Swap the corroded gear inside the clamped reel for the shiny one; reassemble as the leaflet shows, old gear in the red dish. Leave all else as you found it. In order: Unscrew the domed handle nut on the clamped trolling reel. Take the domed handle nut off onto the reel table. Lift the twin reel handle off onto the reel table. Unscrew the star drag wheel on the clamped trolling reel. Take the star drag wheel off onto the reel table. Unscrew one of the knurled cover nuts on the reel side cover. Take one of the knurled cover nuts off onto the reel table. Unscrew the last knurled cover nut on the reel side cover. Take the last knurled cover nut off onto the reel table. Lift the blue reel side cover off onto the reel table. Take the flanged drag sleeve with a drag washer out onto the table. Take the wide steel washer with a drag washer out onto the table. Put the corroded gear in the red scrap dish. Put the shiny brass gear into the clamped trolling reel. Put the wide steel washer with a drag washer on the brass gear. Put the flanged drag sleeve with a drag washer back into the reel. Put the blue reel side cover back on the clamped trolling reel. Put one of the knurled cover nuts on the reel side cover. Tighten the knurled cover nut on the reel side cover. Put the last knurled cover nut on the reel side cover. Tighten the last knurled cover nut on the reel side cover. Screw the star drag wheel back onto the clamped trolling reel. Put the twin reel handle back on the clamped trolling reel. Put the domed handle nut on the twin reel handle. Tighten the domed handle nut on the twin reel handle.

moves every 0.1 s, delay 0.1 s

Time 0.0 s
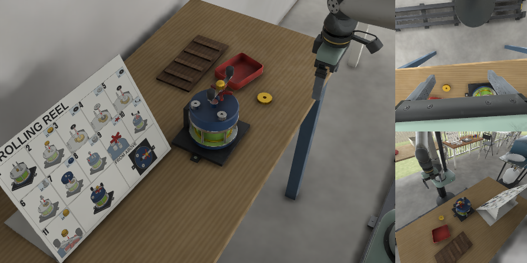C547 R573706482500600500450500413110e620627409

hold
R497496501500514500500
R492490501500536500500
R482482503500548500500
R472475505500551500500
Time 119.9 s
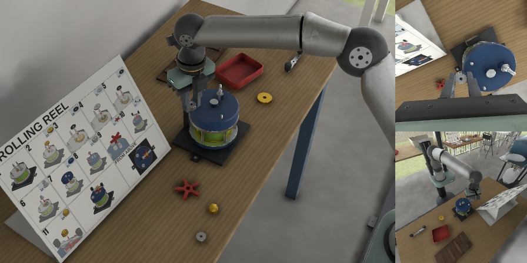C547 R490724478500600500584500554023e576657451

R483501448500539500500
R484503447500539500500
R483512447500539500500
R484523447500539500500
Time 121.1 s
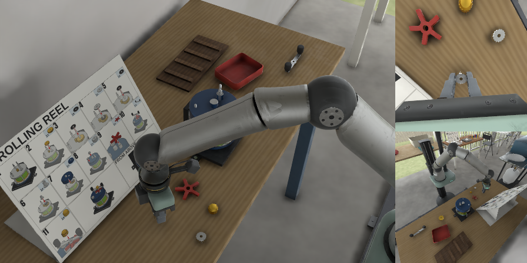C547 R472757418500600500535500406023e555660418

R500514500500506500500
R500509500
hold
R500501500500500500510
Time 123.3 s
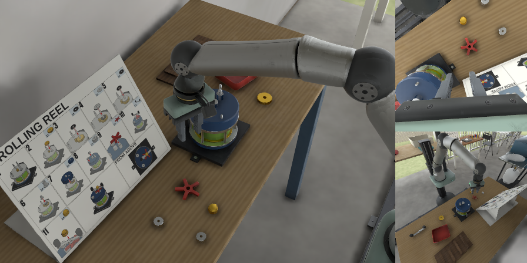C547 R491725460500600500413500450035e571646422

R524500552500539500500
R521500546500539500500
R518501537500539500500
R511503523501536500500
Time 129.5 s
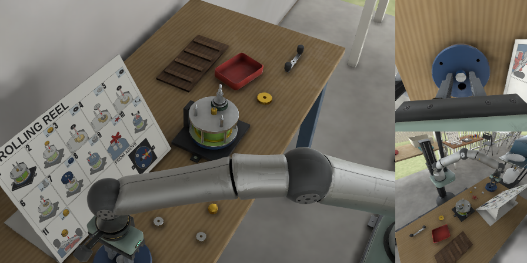C547 R453751388500600500414500550034e542677389

R512460523
R520459537
R525458546
R526460550
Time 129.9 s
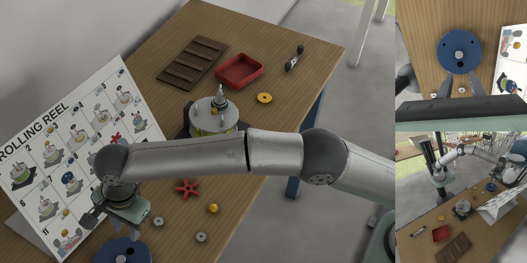C547 R458734398499600500414500550034e548666394

R527464551
R528470552500500499496
R527480552
R526491552
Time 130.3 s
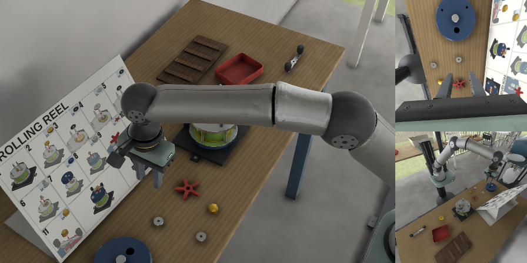C547 R470718421500600500414500550032e559654403

R527497551
R527499551
R527500552
R527500552
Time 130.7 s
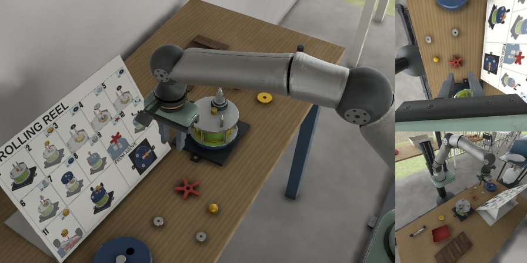C547 R482716444500600500414500550030e566648411

R528500551
R527500551
R527500552
R527500551
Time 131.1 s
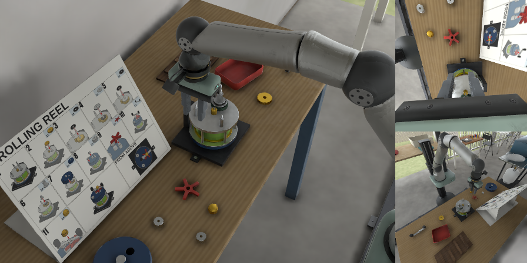C547 R494716467500600500414500550030e570646420

R526500549
R524500546
R519501536
R514504525
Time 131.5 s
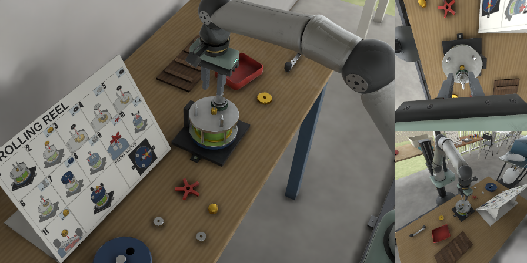C547 R506716489500600500414500550030e573648429

R507513513
R502521505
R500520500
R500514500
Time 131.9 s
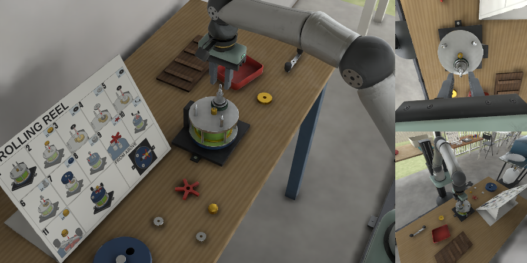C547 R510721496500600500414500550030e572649433

R500507500
hold
hold
R500504500
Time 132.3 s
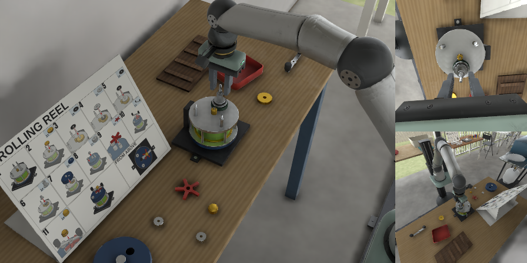C547 R510725496500600500414500550030e572650433

R500509500
R500513500
R500514500
R500511500
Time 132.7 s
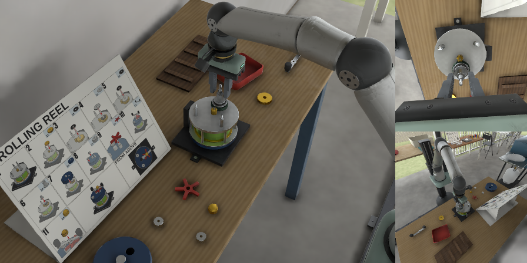C547 R510729496500600500414500550030e571650433

R500507500
hold
hold
R500500500500500500470
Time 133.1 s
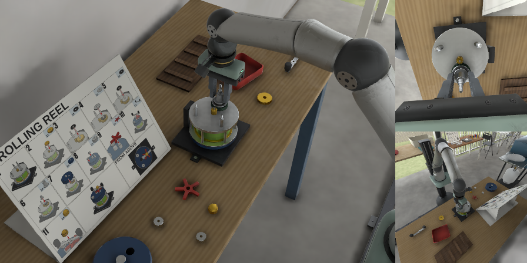C547 R510732496500600500414500550030e571651434

hold
hold
hold
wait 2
R500493500
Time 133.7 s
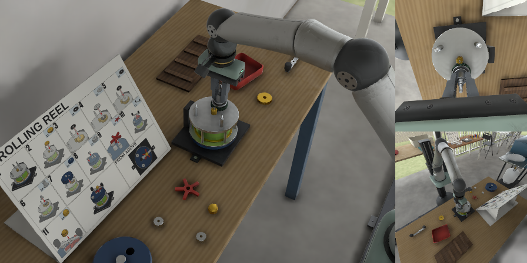C547 R510732496500600500414500550017e571651434

R500485500
R500474500
R500466500
R500465500
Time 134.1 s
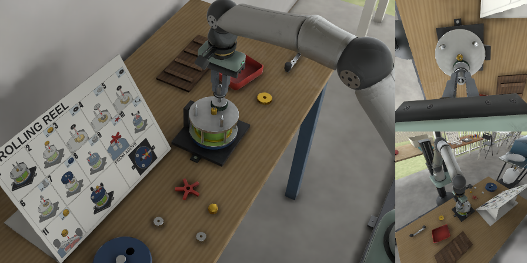C547 R510723496500600500414500550017e572650433

R500469499
R499479497
R498489493
R494496481
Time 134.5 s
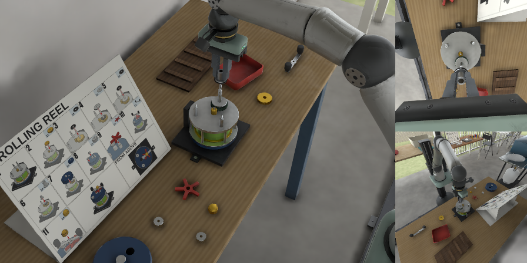C547 R509712495500600500414500550017e574648432

R490499467
R486501454
R485505448
R485515445
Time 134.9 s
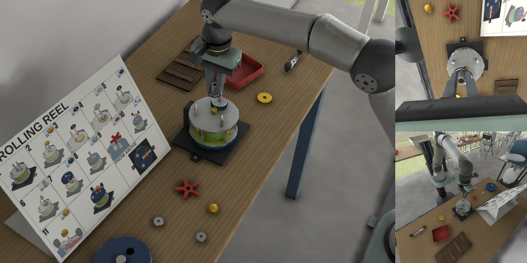C547 R504712479500600500414500550017e575645425

R484526445
R483534445
R484538445
R484539445
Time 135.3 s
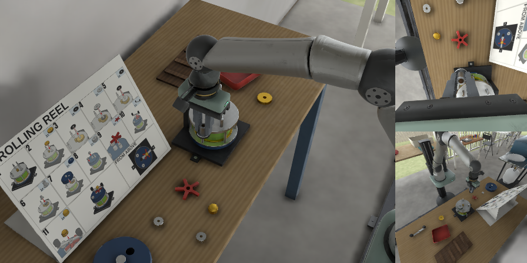C547 R497724455500600500414500550017e575642415

R484539446
R485540448
R486539453
R490539464
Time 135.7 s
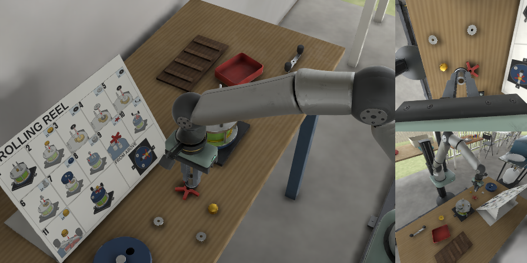C547 R491742431501600500414500550017e569645407

R493538475
R496531487
R499522495
R500514500
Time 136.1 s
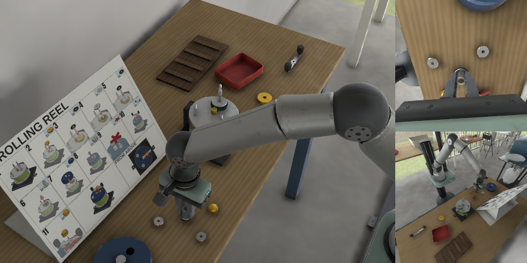C547 R488758421500600500414500550017e562650403

R500509501
hold
hold
R500504500500500500513
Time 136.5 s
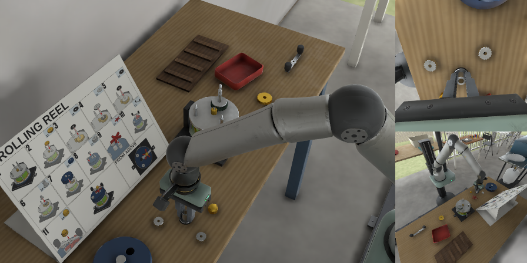C547 R488760421500600500414500550017e561652403

hold
hold
hold
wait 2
R501493500
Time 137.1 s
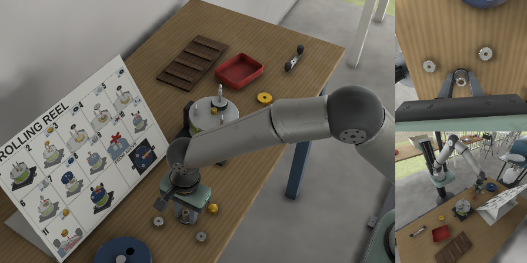C547 R488761421500600500414500550030e560652403

R501485501
R500474502
R501465506
R505461517
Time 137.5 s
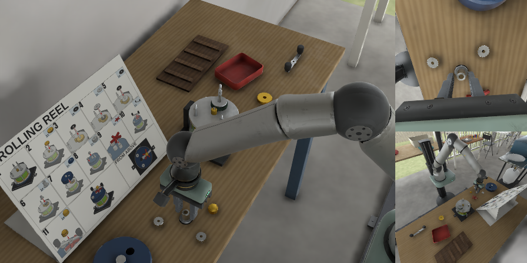C547 R488755422500600500414500550030e563649403

R508461530
R512461542
R515460551500500500520
R516461555
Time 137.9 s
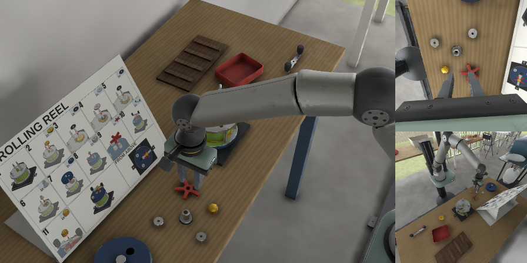C547 R492737434500600500414500550030e571644407

R516462555
R516467554
R516473555
R515484554
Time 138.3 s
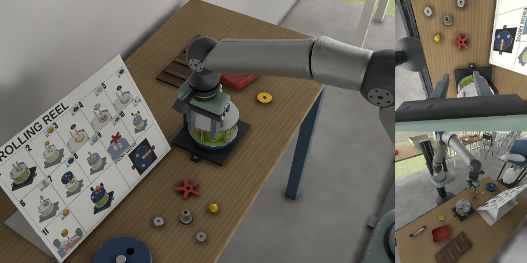C547 R499720459500600500414500550050e576642415

R515494554
R515499552
R515500549
R512501539
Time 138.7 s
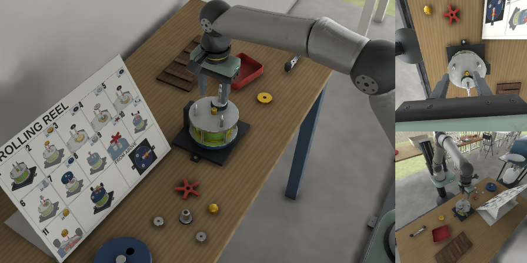C547 R506716483500600500414500550050e575645426

R508503528
R504511516
R501522506
R500530501
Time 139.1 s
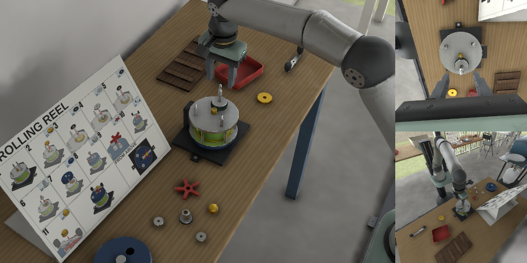C547 R510718496500600500414500550050e573649433

R500531500
R500525500
R500516500
R500507500
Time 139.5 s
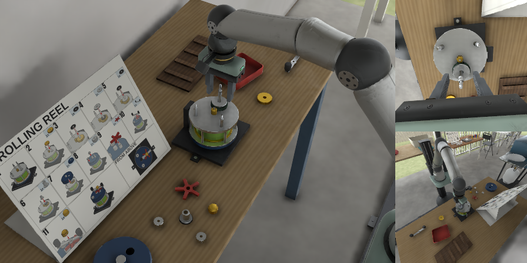C547 R510731496500600500414500550050e571650434

hold
hold
R500503500
R500506500
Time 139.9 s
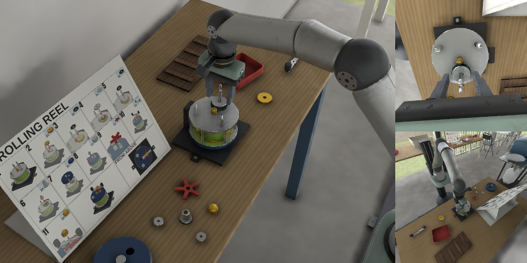C547 R510733496500600500414500550050e571651434

R500507500
R500506500
hold
hold
